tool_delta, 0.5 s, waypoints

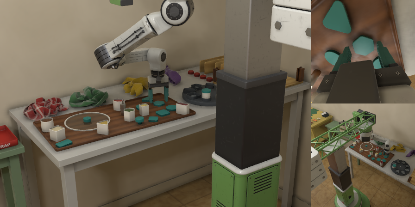R -5 777 2031, 0 100 0, 97 0 23, 67. Base. Camera 810, -1 37 93, 100 3 0

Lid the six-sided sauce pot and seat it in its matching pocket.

R500502512 B500500500
